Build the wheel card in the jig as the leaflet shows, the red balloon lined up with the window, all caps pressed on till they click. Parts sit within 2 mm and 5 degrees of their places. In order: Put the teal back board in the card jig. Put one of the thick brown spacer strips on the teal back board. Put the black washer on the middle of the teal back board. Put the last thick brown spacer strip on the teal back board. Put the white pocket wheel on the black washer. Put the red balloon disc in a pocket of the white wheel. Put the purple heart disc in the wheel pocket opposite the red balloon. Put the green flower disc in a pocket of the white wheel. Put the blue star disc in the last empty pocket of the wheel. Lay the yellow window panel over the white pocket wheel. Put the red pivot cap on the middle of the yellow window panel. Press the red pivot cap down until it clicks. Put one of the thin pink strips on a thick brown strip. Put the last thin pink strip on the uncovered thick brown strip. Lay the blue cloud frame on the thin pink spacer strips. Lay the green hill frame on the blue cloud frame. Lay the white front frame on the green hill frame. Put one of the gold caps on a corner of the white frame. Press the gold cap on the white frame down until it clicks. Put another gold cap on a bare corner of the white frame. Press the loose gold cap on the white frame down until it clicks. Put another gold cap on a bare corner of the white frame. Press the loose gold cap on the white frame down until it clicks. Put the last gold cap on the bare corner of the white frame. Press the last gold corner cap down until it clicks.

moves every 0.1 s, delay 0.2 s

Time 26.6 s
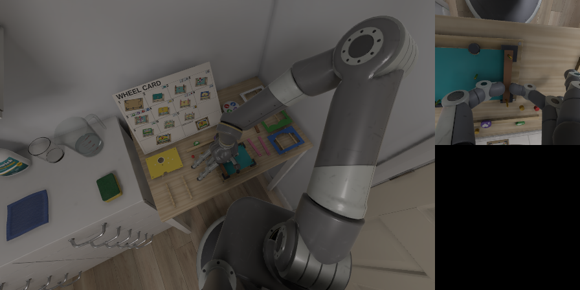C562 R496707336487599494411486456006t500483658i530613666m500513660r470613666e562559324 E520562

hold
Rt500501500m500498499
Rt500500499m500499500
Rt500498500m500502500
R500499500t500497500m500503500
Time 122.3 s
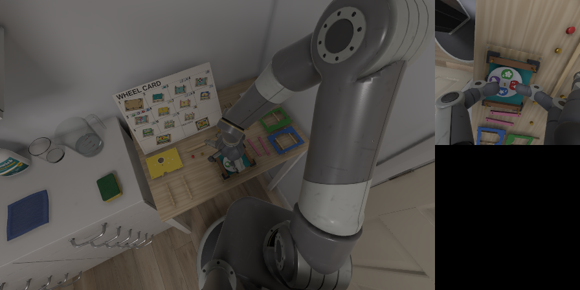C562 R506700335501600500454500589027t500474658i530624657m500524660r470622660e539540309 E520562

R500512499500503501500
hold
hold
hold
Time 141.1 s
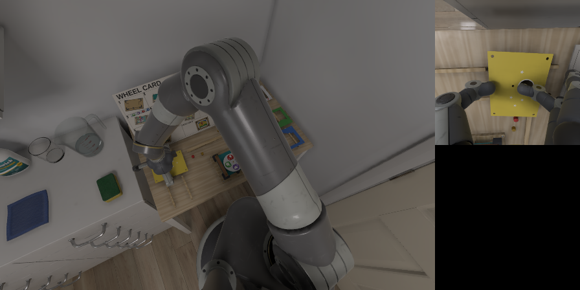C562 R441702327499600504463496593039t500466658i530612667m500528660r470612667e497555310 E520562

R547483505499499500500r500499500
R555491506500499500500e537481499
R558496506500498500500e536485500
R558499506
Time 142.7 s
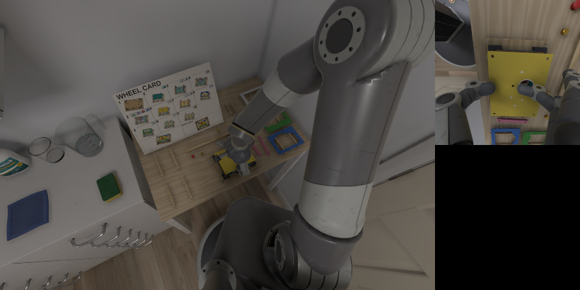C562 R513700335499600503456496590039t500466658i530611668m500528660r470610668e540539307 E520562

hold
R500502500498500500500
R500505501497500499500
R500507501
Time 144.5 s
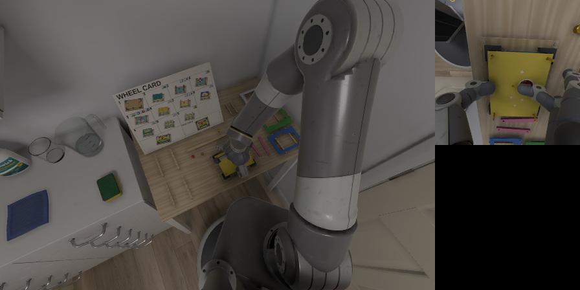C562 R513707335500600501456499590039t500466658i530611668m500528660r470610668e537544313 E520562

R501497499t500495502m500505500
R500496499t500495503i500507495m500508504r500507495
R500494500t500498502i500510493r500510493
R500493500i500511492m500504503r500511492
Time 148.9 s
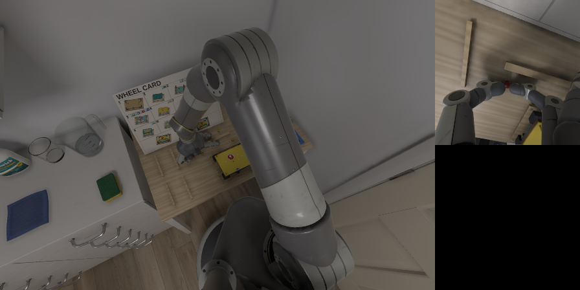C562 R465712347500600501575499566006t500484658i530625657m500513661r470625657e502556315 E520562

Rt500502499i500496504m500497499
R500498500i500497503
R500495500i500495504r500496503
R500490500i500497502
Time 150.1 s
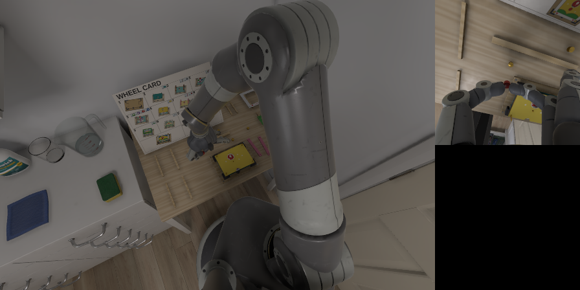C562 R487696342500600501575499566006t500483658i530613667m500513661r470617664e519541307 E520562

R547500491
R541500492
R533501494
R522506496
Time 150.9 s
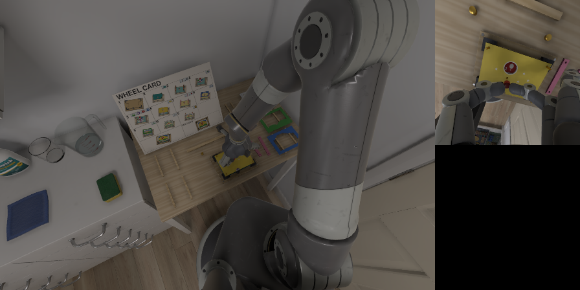C562 R512698337500600500575500566006t500483658i530613667m500513661r470616664e532538305 E520562

hold
R501502500
R501505500
R500507499
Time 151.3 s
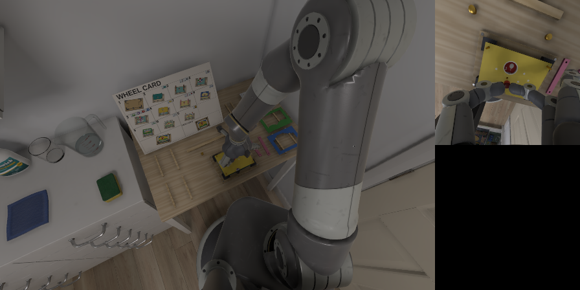C562 R512699338500600500575500566006t500483658i530613667m500513661r470616664e532538306 E520562

R500507500
R500507500
R500507500
R500507500
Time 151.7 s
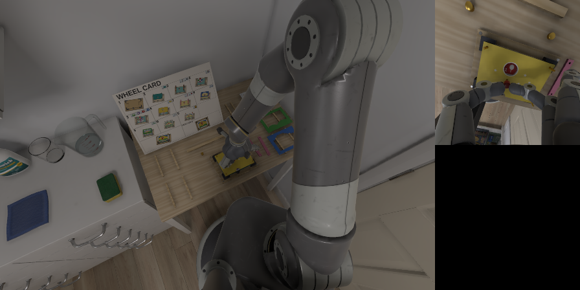C562 R512702337500600500575500566006t500483658i530613667m500513661r470616664e530540308 E520562

R500506500
R500504500
hold
hold
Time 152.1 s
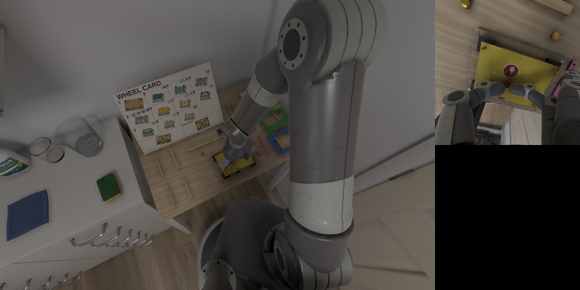C562 R512704337500600500575500566005t500483658i530613667m500512660r470616664e529542310 E520562

Rt500501500i500503498m500499500
Rt500499500i500501500m500499500
Rt500498500m500502500
Rt500497500m500503500
Rt500496500i500498501m500505500
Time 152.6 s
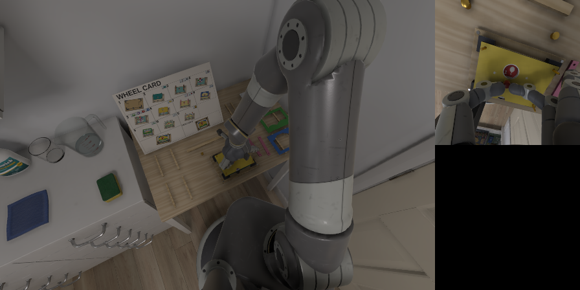C562 R512704337500600500575500566006t500483658i530614666m500512660r470616664e529542310 E520562

Rt500497500i500501499m500505500r500502499
Rt500499500i500507495r500505496
Ri500510492r500506495
Ri500509493r500504496
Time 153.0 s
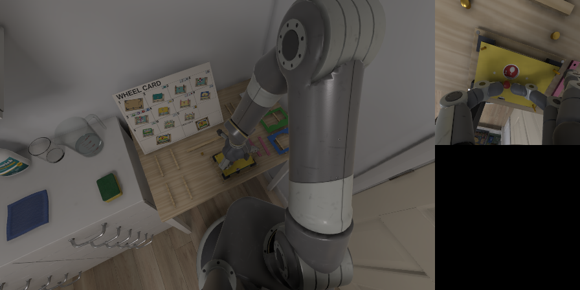C562 R512705337500600500575500566014t500480658i530614666m500518660r470619662e529542310 E520562

R500499500i500505495r500505496
R500497500
R500494500i500504496
R500494500i500503497r500504496
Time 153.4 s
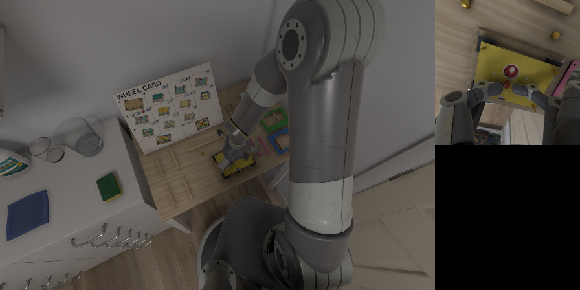C562 R512704337500600500575500566015t500480658i530620661m500518660r470621661e529541310 E520562

Ri500503497
R500499500r500503497
Ri500503497r500503497
Ri500503497
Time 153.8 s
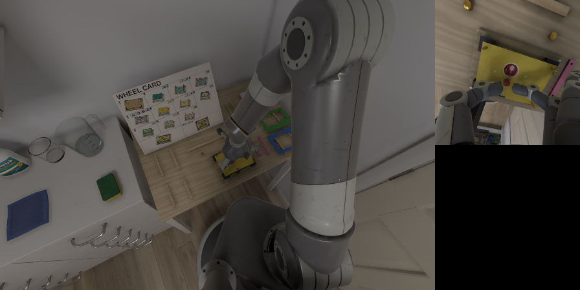C562 R512702337500600500575500566015t500480658i530618663m500518660r470621660e530540309 E520562

Rt500505500i500507494m500495500
hold
Rt500505500m500495500
Rt500501499m500497499
Rt500505497i500498501m500491495r500501499
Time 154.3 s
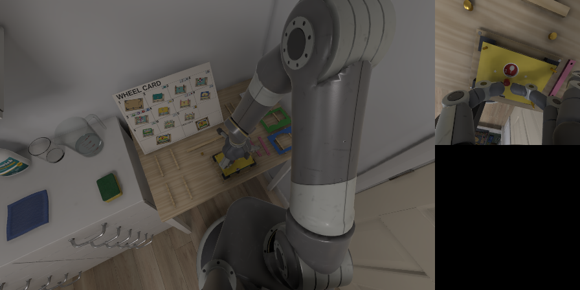C562 R512702337500600500575500566007t500484658i530623659m500514660r470621661e530540308 E520562

Rt500500499i500501499m500498499r500504496
Rt500503498i500498501m500493497r500502499
Rt500500501i500503497m500503502r500503497
R500501500t500500501i500505496m500503502r500505496
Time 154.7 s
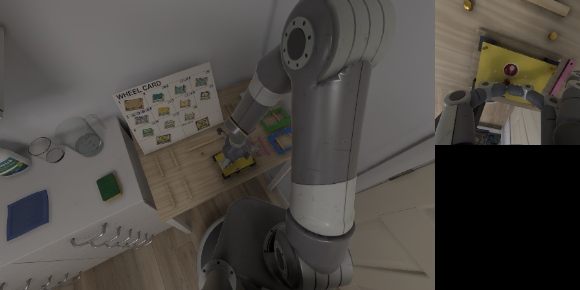C562 R512702337500600500575500566000t500486656i530620661m500508658r470621661e530540308 E520562

R500503500i500505496
R500505500
R500507500i500504496
R501508500i500502498
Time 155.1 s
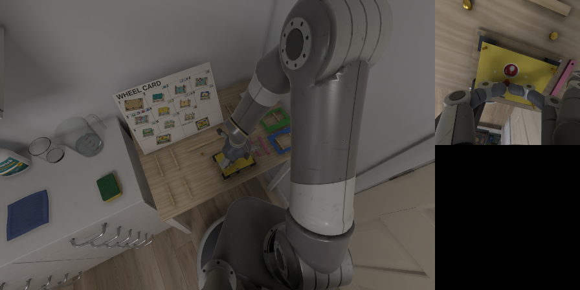C562 R512704337500600500575500566002t500486657i530623659m500512659r470624657e529541309 E520562

R501511500t500499502
R500514500t500499502m500499501r500499500
R500515500t500500502i500496503m500497500r500497503
R500516500i500494505r500494505
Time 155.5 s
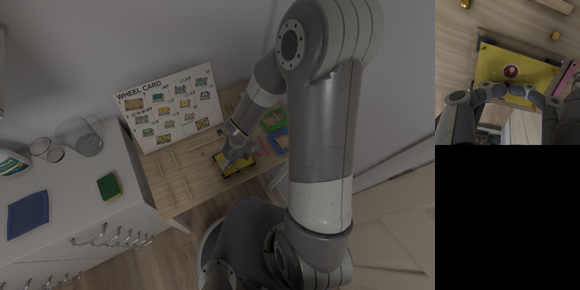C562 R512705338500600501575500566001t500487654i530624657m500512657r470624657e528542311 E520562

R500516500i500493505r500494505
R500516500i500495504r500497502
hold
hold
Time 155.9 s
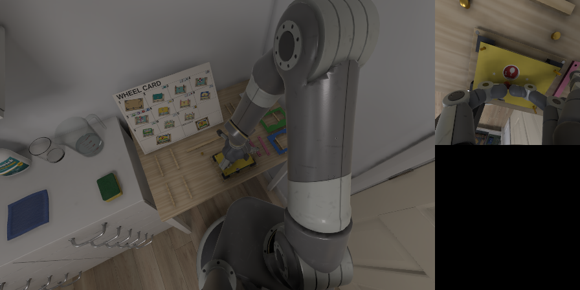C562 R512706338500600501575499566002t500487652i530617663m500513655r470614666e528543312 E520562

R500504500t500499505i500501500r500503498
R500493500t500496505i500504497m500500504
R500490499t500493505i500506495m500505504r500505496
R501489499t500493503i500506495m500507503r500505496
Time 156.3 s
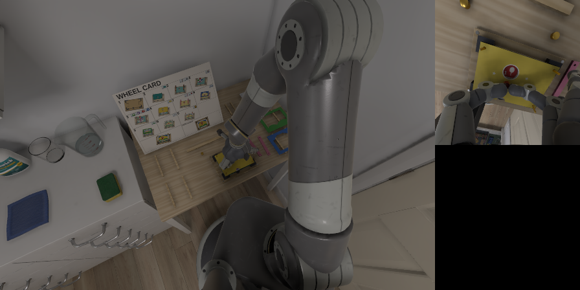C562 R512704337500600500575500566001t500487655i530619662m500511658r470615665e529541309 E520562

R503487502i500505496m500506502r500505496
R507485505500501500500i500505496r500505496
R519490510500503500500i500503497r500505495
R530497517500505500500i500502498r500505496e523501503
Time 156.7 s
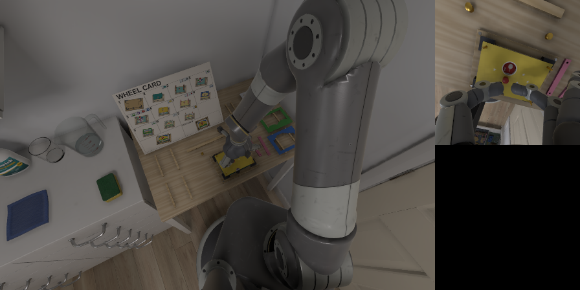C562 R514698339500600501576499565014t500480658i530623658m500518660r470621661e533538305 E520562

R539500524500507499500i500502498e525504507
R544501526501508498500i500504496r500503497e524505507
R543502525501508499500r500504496e522506507
R538504522501507499500e518508508
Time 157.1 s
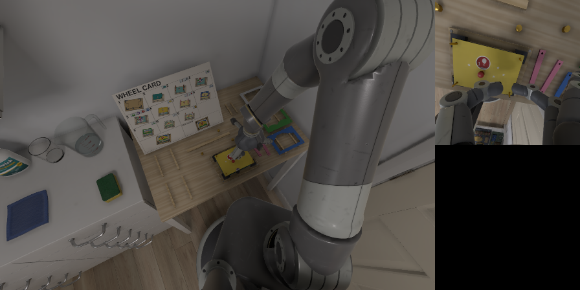C562 R530698348502600501582498558015t500480658i530622659m500518660r470622660e543539307 E520562

R529510517501505499500
R520516512501503499500
R511517507
R504515502
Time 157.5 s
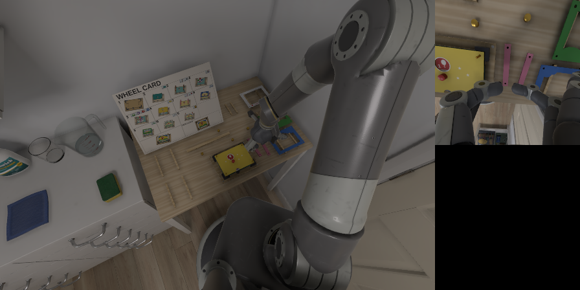C562 R544703356503600502586497550015t500480658i530622659m500518660r470621660e550544312 E520562

R501509501
R500503500
hold
hold
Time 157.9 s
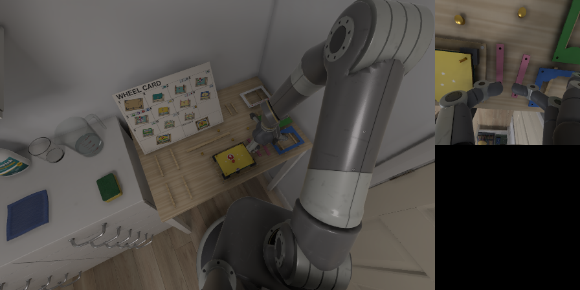C562 R544706356503600502586497551015t500480658i530622659m500518660r470621660e550547316 E520562

R500505500500501500500
R500510499
R500511500
R499510500
R499508500
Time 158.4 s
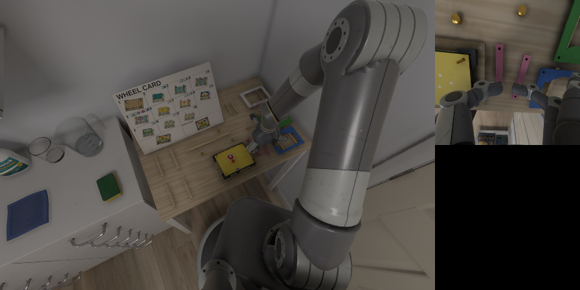C562 R544709356503600502587497550015t500480658i530622659m500518660r470621660e549549318 E520562

R500506500
R500504501
R500502504
R499502508
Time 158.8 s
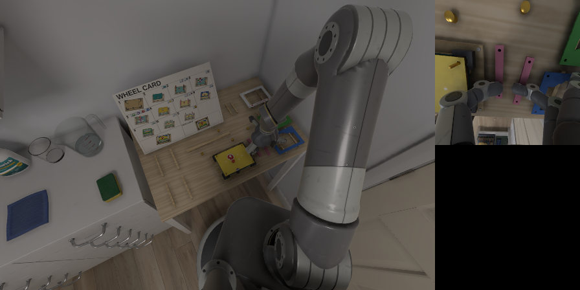C562 R544712357503600502587497550014t500480657i530622659m500518660r470621660e548551320 E520562

R497502512
R496501515
R495501516
R495502517
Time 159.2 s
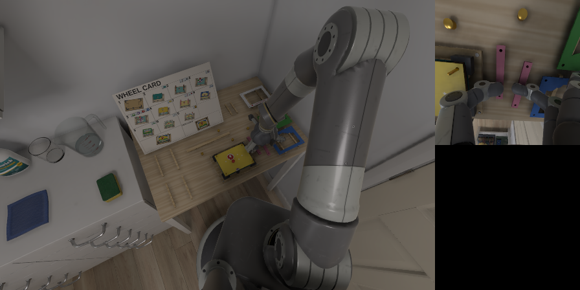C562 R543712361503600502587497550014t500481657i530622659m500518660r470621660e548552321 E520562

R496501517t500498502
R496501516
R496502513
R497502509
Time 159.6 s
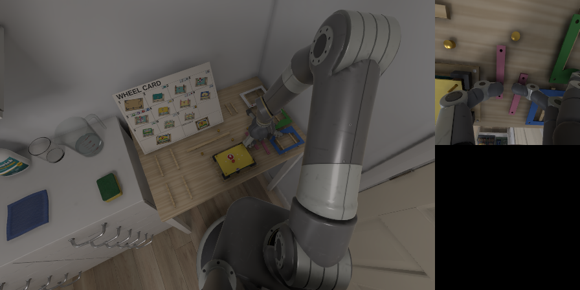C562 R541712367503600502587497550014t500480657i530622659m500518660r470621660e548555323 E520562

R499501506
R500500503t500498502
R500497501
R499490501t500498502
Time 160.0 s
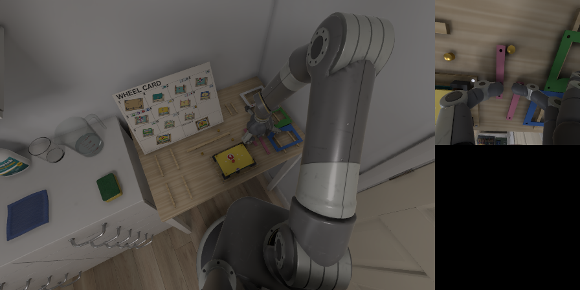C562 R540712371503600502587497550014t500480658i530622659m500518660r470621660e548556324 E520562

R496484502501500499500t500499500
R489486506502500496500t500500499
R481492511504500493500t500501499
R482500511504500493500t500501499
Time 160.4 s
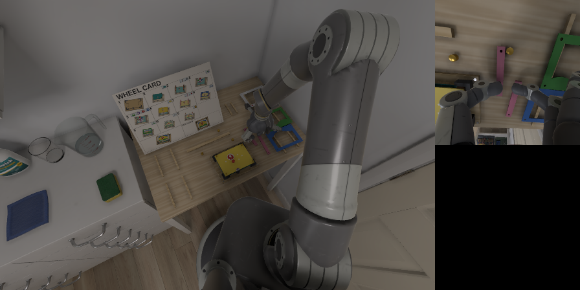C562 R538706373505600503587494550015t500479659i530622659m500518660r470621660e544552321 E520562

R488503507502500496500
R496503503501500498500
hold
R499500500
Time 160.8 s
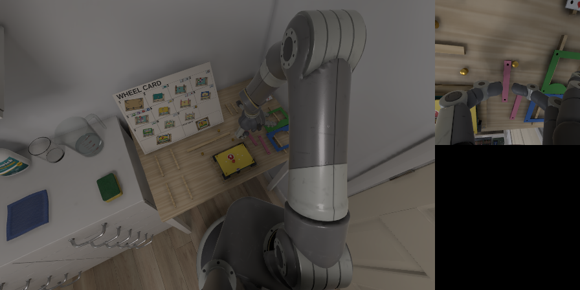C562 R533707376512599507586486549015t500479658i530622659m500518660r470621660e533553322 E520562

hold
R501499500
R502494498
R505489494500501501500e511490493
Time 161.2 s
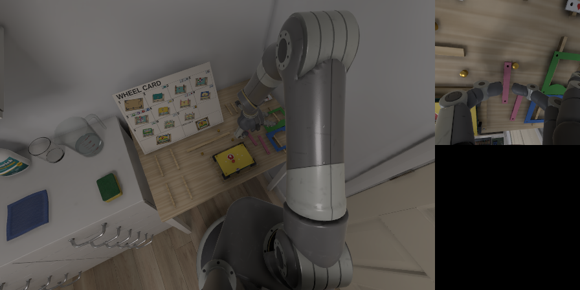C562 R533707376512599507586486549015t500479658i530622659m500518660r470621660e533553321 E520562

R515491486499503501500
R525496478499505502500
R528500474499506503500
R528500474499507502500
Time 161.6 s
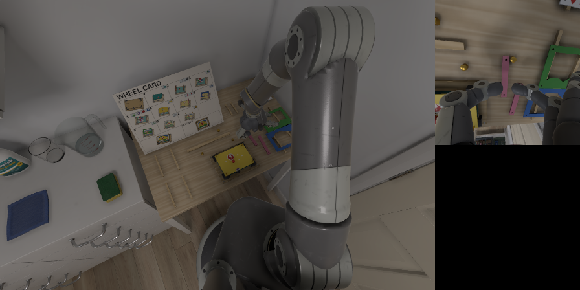C562 R539704370511599506588487545015t500479658i530622659m500518660r470621660e538549318 E520562

R525501476499506502500
R520503481499505502500
R513507488
R507510494499501500500
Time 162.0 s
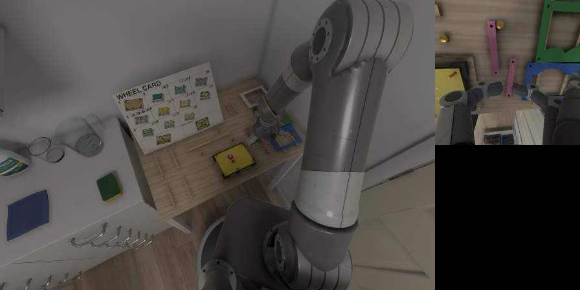C562 R549704360508600505592491538015t500479658i530622659m500518660r470621660e546546315 E520562

R502508497
hold
hold
hold
